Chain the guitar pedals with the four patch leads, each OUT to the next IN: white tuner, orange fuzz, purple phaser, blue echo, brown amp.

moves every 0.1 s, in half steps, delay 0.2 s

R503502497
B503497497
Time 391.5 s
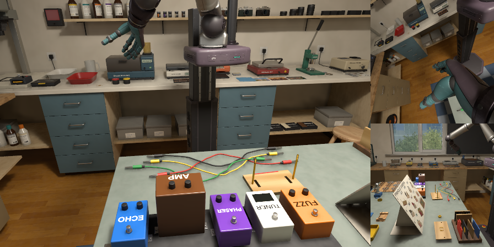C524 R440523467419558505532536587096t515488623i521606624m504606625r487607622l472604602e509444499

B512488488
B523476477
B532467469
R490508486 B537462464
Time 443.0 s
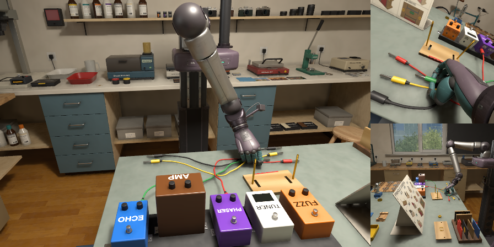C524 R566625438530595504512500401000t517535605i519557607m507544567r490540559l478540553e504505434

R489456494500514500500e485462506
R484462494500522500500e484468504
R482472492500526500500i506476482m500501499r500501499
R482486494500524500500
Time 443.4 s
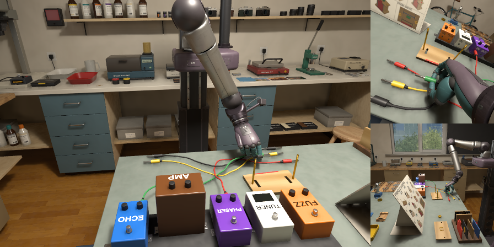C524 R565618438531595502506500400000t517535605i519557608m507544564r490541557l478541551e504500435

R486494493500518500500
Rr499501499
R496500495
R498502496500502500500
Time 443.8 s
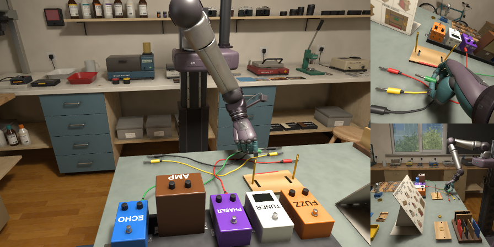C524 R563615437531595498493500400000t517535605i518557608m507545563r490542556l478541551e502498435

hold
hold
hold
R491502493503506501500
R480500489504514498500
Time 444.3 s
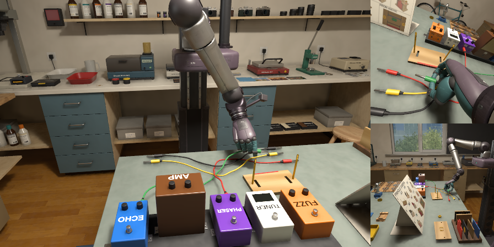C524 R562615437531595497492500400000t517535605i518557608m507545563r489542556l478541551e502498435

R464496480503526497500
R449494476500534494500
R438490470494540492500
R432490468494544490500
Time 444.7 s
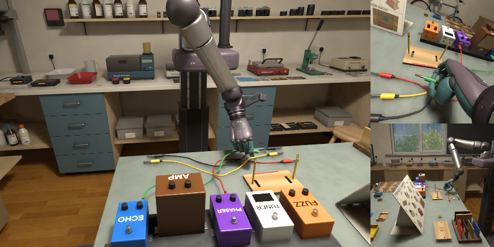C524 R557613434532595495480501402000t517535605i518557608m507545563r489542556l478541551e498497436

R430490468494546490500
R432490466495546489500e436506518
R433492463499546487500
R436494460503546486500
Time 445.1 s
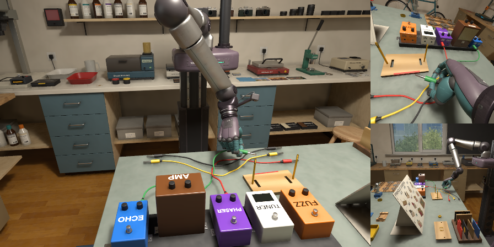C524 R546611429535592482455500411000t517535605i518557608m507545563r489542556l478541551e489498438

R440496456505544485500
R443498452506544484500
R450500447511544485500
R453504444515542485500
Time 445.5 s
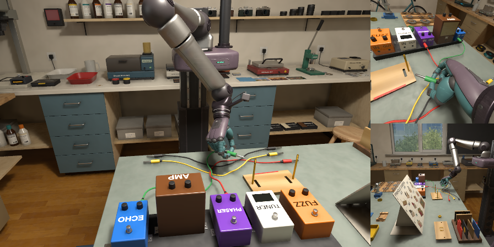C524 R537609423537589475436505423000t517535605i518557608m507545563r489542556l478541551e481498441

R458506440518542486500
R461508438521540487500e468476522
R463510437522540486500
R467512436523540488500
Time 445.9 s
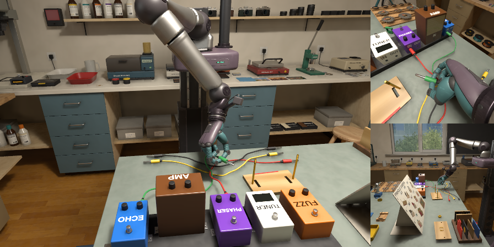C524 R529609414539588473420518443000t517535605i518557608m507545563r489542556l478541551e476495444

R468514433524540490500
R472516432525540492500
R474524428522538491500
R479530429520536492500
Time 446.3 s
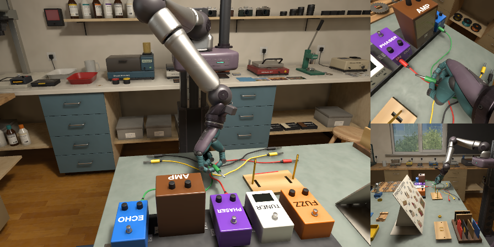C524 R523610403539589476411529466000t517535605i518557608m507545563r489542556l478541551e474495445

R482532436514530492500
R487532447507522495500e487510505
R494522464
R497512477
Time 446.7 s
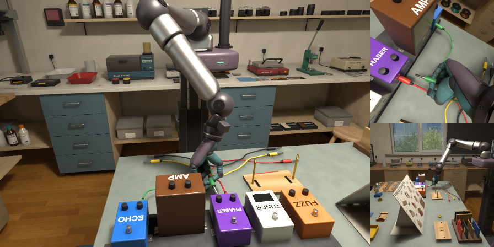C524 R519615393538590478408537488000t517536605i518557608m507545563r489542556l478541551e477500443

R501506487500502500500
R501504491
hold
hold
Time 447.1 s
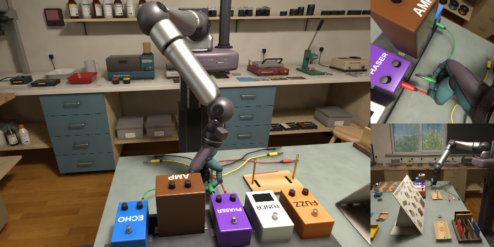C524 R519617390538589476408537492000t517536605i518557608m507545563r489542556l478541551e477504442

hold
hold
R501502491
hold
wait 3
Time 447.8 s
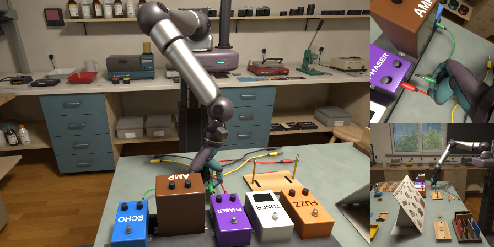C524 R519616389538589476408537492000t517536605i518557608m507545563r489542556l478541551e477504442

R501504491500502500500
R501504487500506500500
R503502481500508500500
R504502479500510500500
R502502480500508500500
R502504480
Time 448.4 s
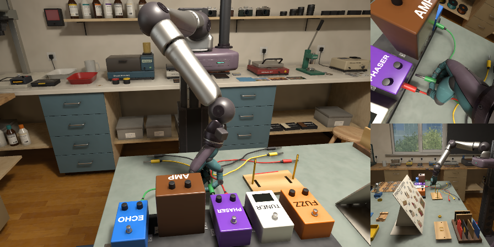C524 R519616388538589475407537494000t517536605i518557608m507545563r489542556l478541551e478504442

R502504480
R502504480
R502504480
R502502478
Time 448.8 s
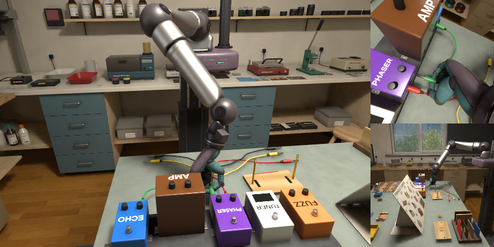C524 R519616386537589474407537497000t517536605i518557608m507545563r489542556l478541551e479505441

R500504496500500500500
hold
hold
hold
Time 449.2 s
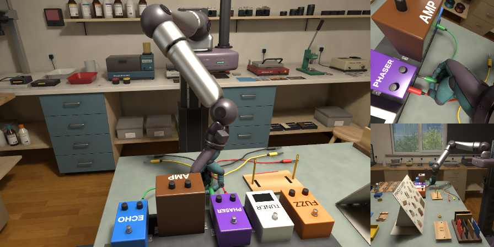C524 R519616385537589474407537498000t516536605i518557608m507545563r489542556l478541551e480506441

hold
hold
R502504499
R500504506
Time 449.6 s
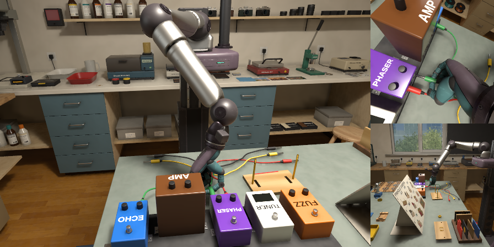C524 R519616386537589474407537497000t517536605i518557608m507545563r489542556l478541551e479505441

R500504511
R499502509
R500502504
hold
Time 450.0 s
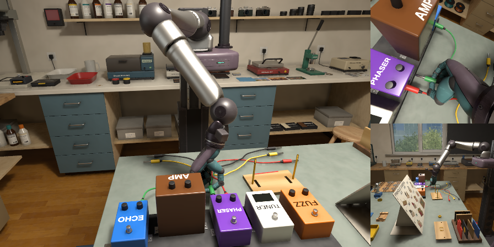C524 R519616388537589474407537497000t517536605i518557608m507545563r489542556l478541551e479504441

R498504496
hold
hold
hold
R501504493
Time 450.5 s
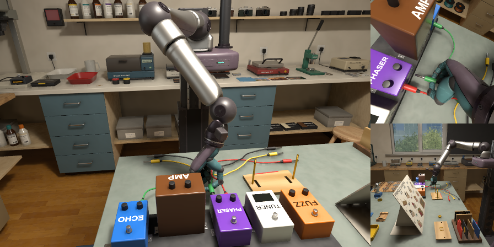C524 R519616389537589474407537497000t517536605i518557608m507545563r489542556l478541551e478504442

R502500488
R503500486500502500500
R502498484
R503500481
R503500481
R503502481
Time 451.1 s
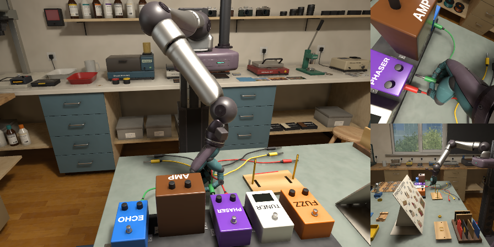C524 R519615388537589474407537498000t517536605i518557608m507545563r489542556l478541551e479504442

R503504481
R503504481
R500504480
R501504482
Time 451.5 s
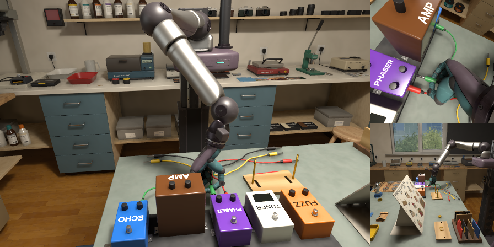C524 R519615385536589474407537498000t517536605i518557608m507545563r489542556l478541551e480505441

hold
R501504491
hold
hold
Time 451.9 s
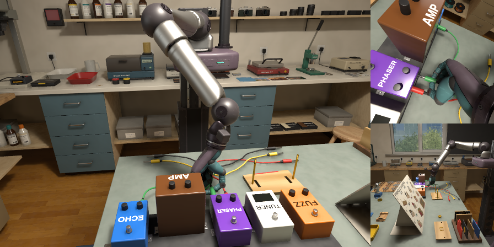C524 R520615384537589474407537498000t517536605i518557608m507545563r489542556l478541551e480505441

hold
R501504491498500501500
R503504486496500500500
R504506479493500499500
R504506472490500498500
R506506467488500498500
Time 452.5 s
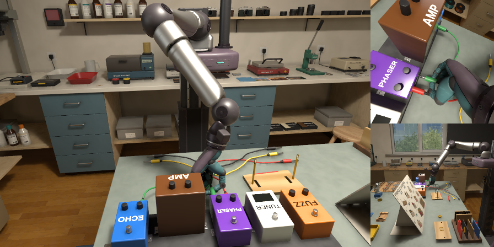C524 R520615384536589472407537498000t517536605i518557608m507545563r489542556l478541551e480505441

R506504463t504524485i506475481r500501500
R506502456494500500500
R506500458
R506498456
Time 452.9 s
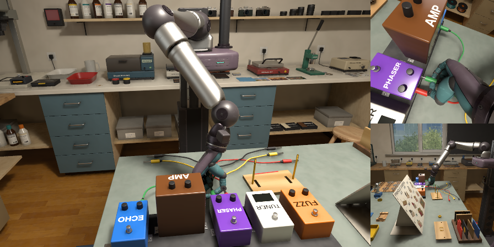C524 R520616381537587468408538496000t516536605i518557608m507545563r490543556l478541551e481506440

R506498458
hold
hold
hold
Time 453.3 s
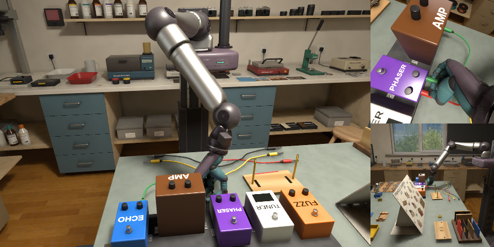C524 R520616377536587467407537496000t514536605i518557608m507545563r490543556l478541551e483508440

hold
hold
R502500484
R501500491
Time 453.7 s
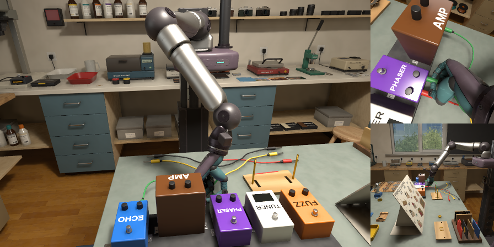C524 R520616377536587467407537496000t514536605i518557608m507545563r490543556l478541551e483508440

R498500496
R497502499
R499502498
hold
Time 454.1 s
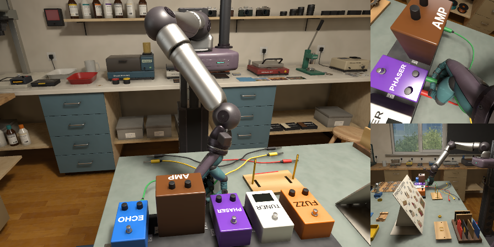C524 R520616378537587466407538496000t515536605i518557608m507545563r490543556l478541551e483507440

Rt506524484
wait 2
Rt502513493i503486492
R500502494t499500500i500499500
Rt500498500i500502500
R500500494t500496500i500504499
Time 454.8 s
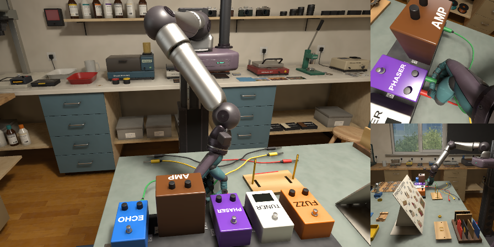C524 R520616378537587467407537495000t516536606i518557609m507545563r490543556l478541551e482507440

R497486497t500492499i499508498m500499503r500499502l500499501
R494470502500498500500t501491500i499508498m500499506r500500504l500499504
R501460519496488502500t501497501i499505500r500499505l500499503
R510460535493478503500i500501500m500500506r501497505l501499505e455416532
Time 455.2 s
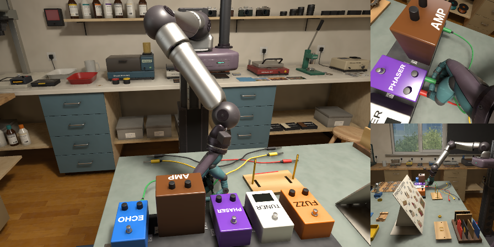C524 R520615378537587467407537495008t516530606i518562608m507545563r490543556l478541551e482506440

R518468544486468504500t501502500m500500506r500497504l501500503
R524480546480464504500i500499500r500498503l500500503
R526488548476462504500r500500502l500500502
R530494550474462504500r500500502
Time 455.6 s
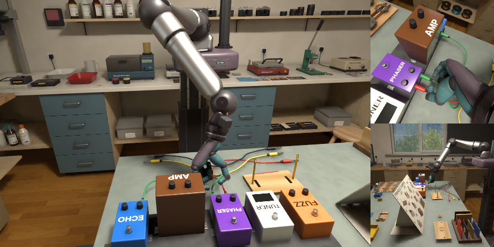C524 R521607385540586467408535481013t517527606i517567608m507544573r490540563l478540557e477496443

R532494550474464506500
R532496552473464507500r500501501l501500501
R532498550473462509500
R532500552474462511500l501499501
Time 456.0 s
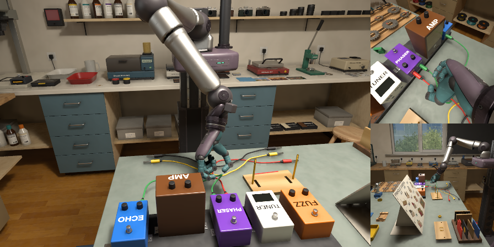C524 R526606393544582464413529460012t517528606i517566608m507544574r490540565l478540559e476494444

R534502551475462513500
R537504552476464514500
R539504551476462516500
R543506551478462516500e503520497
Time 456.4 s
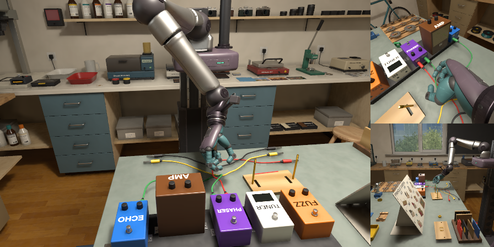C524 R531605402547579462423516438012t517528606i517566608m507544574r490540566l479539560e474496445

R547506550479462517500e511518491
R549508549482462518500e521516487
R550508548484460520500e531512485
R552510548489460520500
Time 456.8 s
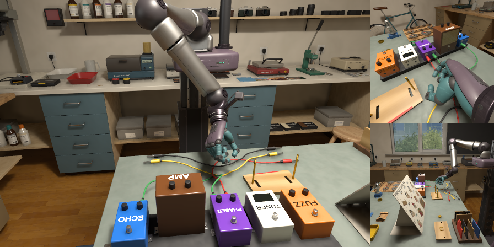C524 R538605411548579462438500421012t517528606i517566608m507544574r490540566l479539560e476500443

R553510545491460521500
R556510546494458522500
R555510544497458523500
R555510544500458522500
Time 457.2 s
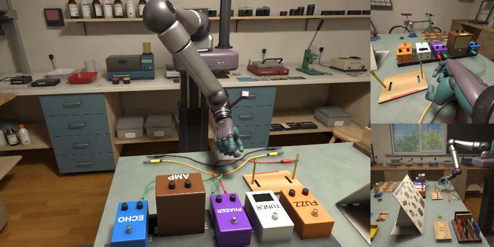C524 R547605420547581466459487410012t517528606i517566608m507544574r490540566l479539560e483501440

R557510543505458522500
R555510544508460520500
R554510542510460520500
R553512543512458519500
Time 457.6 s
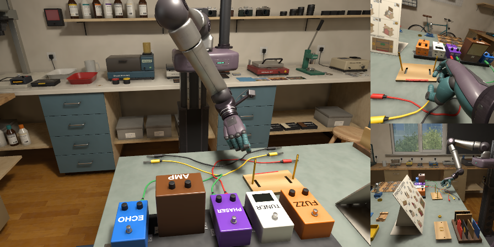C524 R556606429543587477484482403012t517528606i517566608m507544574r490540566l479539560e493499437

R552514541514458518500
R550520538515458515500
R547524535519458514500
R544530534518458512500
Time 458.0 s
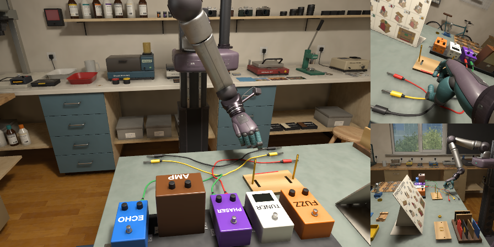C524 R565608437537593492510488401012t517528606i517566608m507544574r490540566l479539560e502493436

R541534531514460507500
R538538530509462505500e522518495
R532534524503468501500e515522494
R524526516500476500500
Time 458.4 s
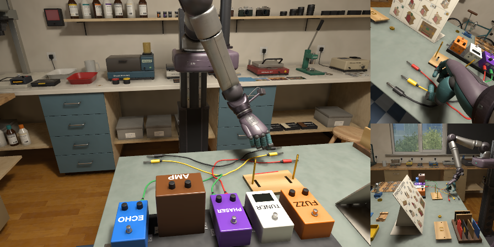C524 R573612444529595510534499406012t517528606i517566608m507544574r490540566l479539560e510490436

R514520507499484498500
hold
hold
hold
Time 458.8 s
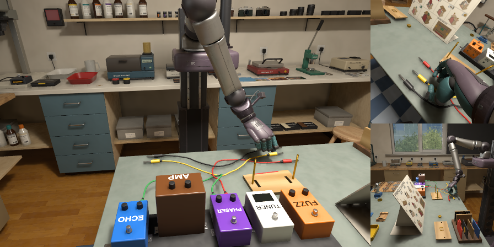C524 R577616448527595515548500412012t517528606i517566608m507544574r490540566l479539560e511494435

hold
hold
R499504498
hold
R500506500
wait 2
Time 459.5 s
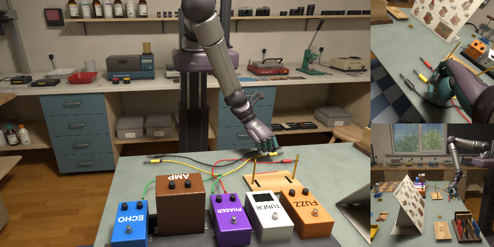C524 R577617448527595515549500413012t517528606i517566608m507544574r490540566l479539560e511495435

hold
R507508495500506500500
R514514496500512500500
R523522497500518500500
R527528497500522500500
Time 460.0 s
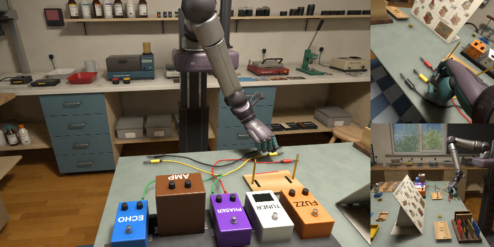C524 R578617448527595515549500413012t517528606i517566608m507544574r490540566l479539560e511495435

R524534496500520500500
R518536497500514500500
R509536496
R505532496
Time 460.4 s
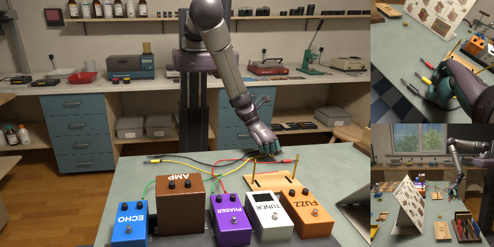C524 R582621448528595512539500408012t517528606i517566608m507544574r490540566l479539560e517500434

R501524497
hold
hold
hold
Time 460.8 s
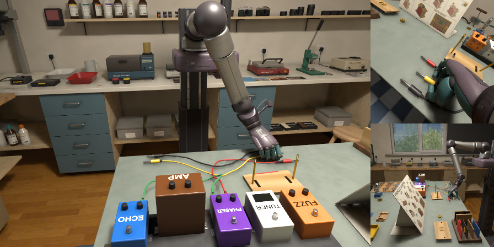C524 R583626448529595511536500407012t517528606i517566608m507544574r490540566l479539560e520505434

hold
R501504497t500505500i500495500
R501502497
Ri500495500
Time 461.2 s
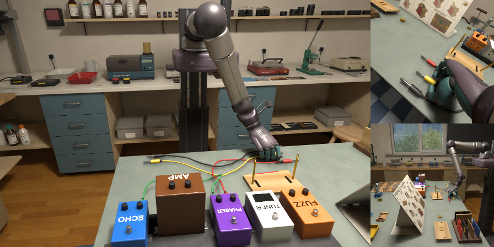C524 R583626448529595511536500407012t517528606i517566608m507544574r490540566l479539560e520505434

Ri500495500
Ri500495500
R498500496500502500500i500499500
R498486496500504500500t501507496i502492495m500500499r500500499l500500499
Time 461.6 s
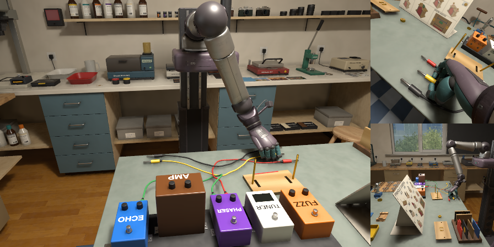C524 R583626448529595511536500407005t517532606i518561608m507544574r490540566l479539560e520505434

R498468496502508499500t503517491i504484489m500500497r500500497l500500497
R494456492501518497500t503523485i505478483
R489456485500528496500t503522487i504480486m500500497r500500497l501500497
R485466480496536491500t503523486i505478485m500500497r500500497l501501497
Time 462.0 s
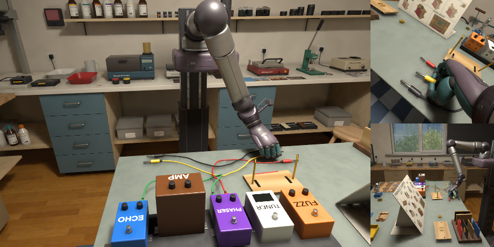C524 R583623448529595510534500406002t517534605i519557607m507544573r490540565l479539559e520503434

R483476475490540487500t504523487m500500497
R482486473489542483500m500500497r500500497l500500498
R481492471489542483500t504522485i505477483m500500497l500500498
R480494472490542480500t504523485m500500497r500501497l500500498
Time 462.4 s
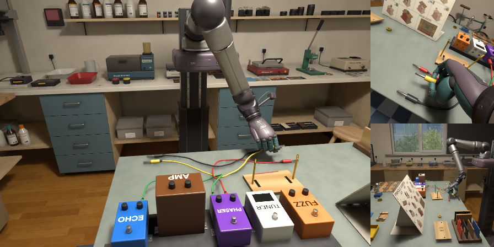C524 R581615444536593500513496401000t517535605i519557607m507544568r490540561l479540555e516501434

R479496470492542480500
R481496469495542478500m500501497l500501499e470550500
R481496469498542479500r499501499l500501499
R482496468502542480500
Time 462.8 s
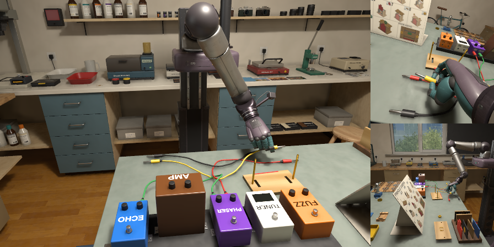C524 R578614440543589487490490401000t517535605i519557608m507544565r490541558l479540553e513506434

R482496466504542479500
R484498466509542479500r500501499l500501499
R485500465511540480500
R487500464515540483500
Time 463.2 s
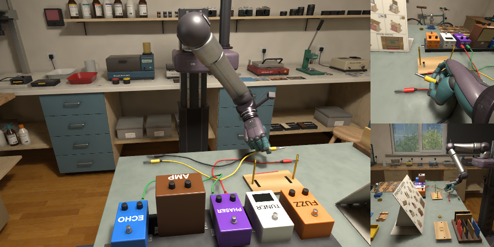C524 R575612434550583475462494408000t517535605i519557608m507545563r490542557l478541552e505514434

R487500464517540484500
R489500463520540485500
R490500461522540486500e471512508
R492502460524538490500
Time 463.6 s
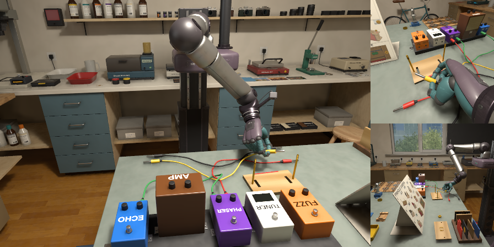C524 R573611429552580470444505417000t517535605i519557608m507545563r490542556l478542551e501515435

R495504461527538491500
R496506460527536493500
R500506459528538495500
R502508458528538495500
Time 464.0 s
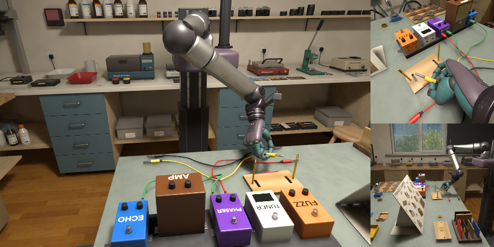C524 R572610422550581469427520434000t517535605i519557608m507545563r490542556l478542551e496517436

R506508456529536497500
R506508456530536498500
R507510454529536501500
R508512447527536502500e514512498
